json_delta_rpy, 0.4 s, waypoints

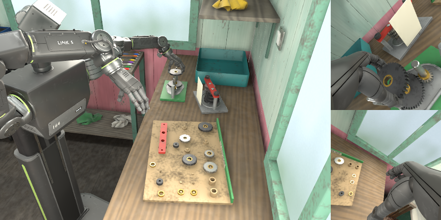R 425 8 416, 0 0 -100, 100 0 0, 81, tips 13 -10 103, 18 89 104, 3 90 105, -11 90 102, -24 88 86. L 208 784 125, 0 0 -100, -95 -33 0, 69, tips 13 2 105, 20 -79 105, 5 -79 106, -9 -36 47, -18 -35 43. Base. Camera 836 -567 883, -38 73 -57, 89 46 0

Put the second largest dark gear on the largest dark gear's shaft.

{"right": {"position": {"x": -0.2, "y": -0.4, "z": 0.1}}, "left": {"position": {"x": -0.3, "y": -0.2, "z": -7.8}, "rotation": {"roll": 0.0, "pitch": 0.0, "yaw": 0.1}, "grip": 0.67, "thumb": {"thumb_x": 1.6, "thumb_y": -42.2, "thumb_z": -4.0}, "index": {"index_x": -1.6, "index_y": 26.0, "index_z": -1.8}, "middle": {"middle_x": -0.3, "middle_y": 20.9, "middle_z": -3.2}, "ring": {"ring_x": -0.3, "ring_y": 0.6, "ring_z": 0.5}, "little": {"little_x": 0.3, "little_y": 0.0, "little_z": 0.0}}, "base": {"forward": 0.1, "left": 0.0, "turn_left": 0.0}}
